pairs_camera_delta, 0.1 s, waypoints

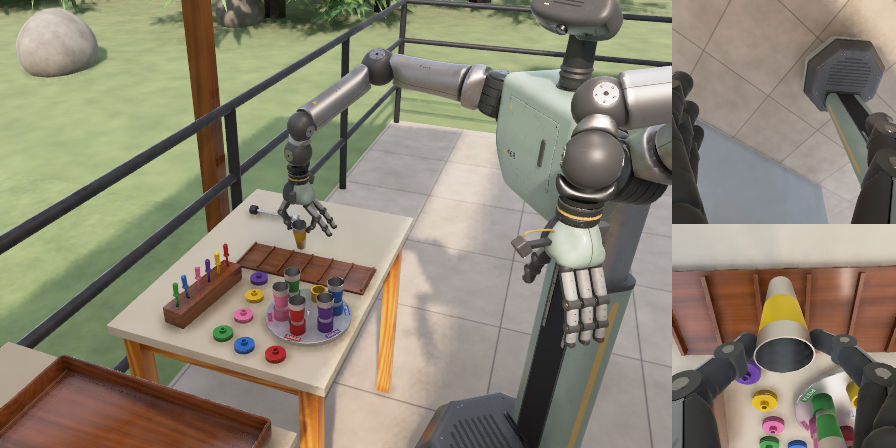R -107 6 1688, -2 86 50, 96 16 -25, 37, tips 0 -29 145, 23 98 133, 0 26 146, -23 98 133. L 332 118 875, -1 86 50, -24 -49 84, 126, tips 0 76 145, 23 -74 147, 0 -74 147, -23 -74 147. Base. Camera 974, 1 -87 -50

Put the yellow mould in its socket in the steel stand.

R: position x=+22 y=+17 z=-75 rotation rx=-2.1 ry=-20.1 rz=-11.8 grip=-4 thumb thumb_x=+0 thumb_y=+2 thumb_z=+0 index index_x=+0 index_y=+0 index_z=+0 middle middle_x=+0 middle_y=-2 middle_z=-1 ring ring_x=+0 ring_y=+0 ring_z=+0 | L: position x=-1 y=+1 z=+0 | base forward=+0 left=-1 turn_left=+0.0
